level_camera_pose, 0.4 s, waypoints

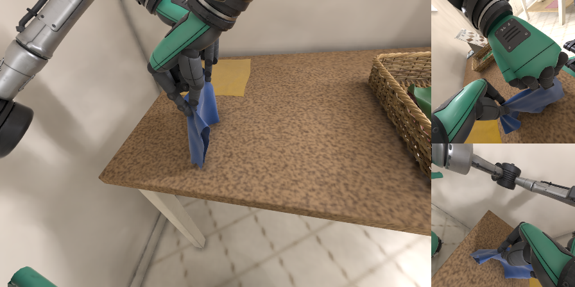R -70 172 241, -2 100 0, -98 -1 22, 0, tips 6 45 123, 17 49 125, 6 45 63, -10 43 56, -22 42 51. L -49 171 353, -1 100 0, -98 -1 21, 0, tips 15 -41 126, 16 -55 127, 6 -45 63, -10 -43 56, -22 -42 51. Base. Head 22 28. Camera 1095, -10 74 67, 99 14 0
R483543310498600500402499522000t500500500i500500500m500500500r500500500l500500500 L488543338499600500402499521000t500500500i500500500m500500500r500500500l500500500 B500500500 E500500

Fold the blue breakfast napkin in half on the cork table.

R494547307499600500402499522001t511510497i502488495m500500501l501499501 L500547336500600500402500520000t501482494i503518493l501500501
